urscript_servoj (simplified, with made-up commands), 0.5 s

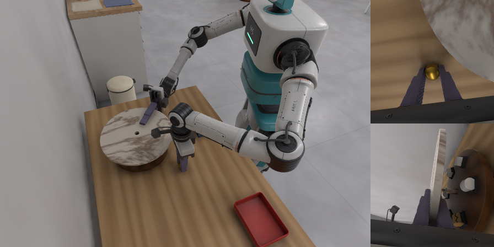R joints 68 5 -105 60 -128 -23 -67, 577 215 96, 34 94 -7, -2 -7 -100, 10. L joints 54 66 -63 105 -105 87 54, 424 360 17, 0 0 -100, 31 -95 0, 31. Torso joints 396. Base. Camera 423 870 746, -1 -71 -71, -100 2 0
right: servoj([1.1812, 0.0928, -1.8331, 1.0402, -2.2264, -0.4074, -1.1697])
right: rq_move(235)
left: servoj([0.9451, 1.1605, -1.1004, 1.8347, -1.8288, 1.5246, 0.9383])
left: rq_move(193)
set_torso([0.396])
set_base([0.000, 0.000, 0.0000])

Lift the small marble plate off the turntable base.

right: servoj([1.1445, 0.0871, -1.8040, 1.0130, -2.2300, -0.4853, -1.1976])
right: rq_move(245)
left: servoj([0.9419, 1.1650, -1.1011, 1.8425, -1.8312, 1.5208, 0.9426])
left: rq_move(252)
set_base([0.000, 0.000, 0.0001])
